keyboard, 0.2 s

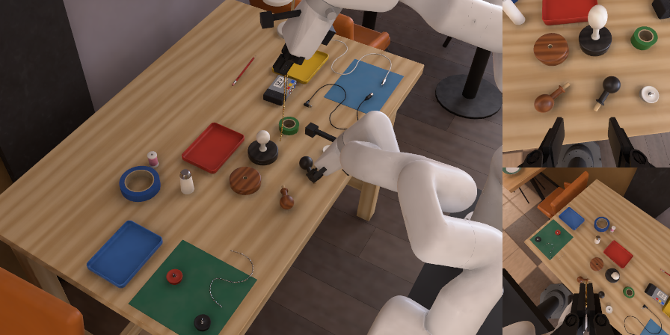R 59 829 1050, -48 87 -9, -18 0 98, 2. L 165 1188 1059, -40 87 30, 62 1 78, 58. Camera 1293, -1 74 67, 100 2 0

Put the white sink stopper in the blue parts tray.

R> d10 r19 w4 e1 l1 x2 L> d17 f10 w42 e2
